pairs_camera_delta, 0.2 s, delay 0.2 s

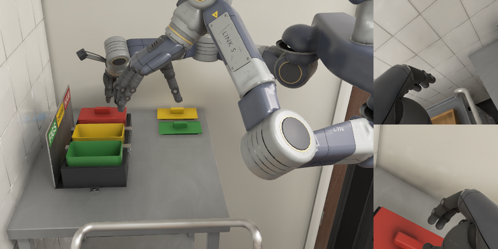R -262 -97 1374, -19 84 50, -6 -52 85, 28, tips 14 25 124, 24 68 126, 6 68 125, -10 41 61, -22 40 55. L -75 -52 836, -2 87 49, 98 -9 19, 96, tips 15 12 123, 21 -106 124, 4 -106 125, -13 -107 122, -28 -104 102. Base. Camera 754, 2 -87 -49

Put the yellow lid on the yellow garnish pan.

R: position x=+76 y=-21 z=+54 rotation rx=+1.7 ry=-1.2 rz=+2.2 grip=+1 thumb thumb_x=+0 thumb_y=-1 thumb_z=+0 index index_x=+0 index_y=+0 index_z=+0 middle middle_x=+0 middle_y=+0 middle_z=+0 ring ring_x=+0 ring_y=-1 ring_z=+5 little little_x=+1 little_y=-1 little_z=+4 | L: position x=+1 y=-1 z=+1 rotation rx=+0.0 ry=+0.0 rz=+0.1 | base forward=+0 left=+0 turn_left=+0.0
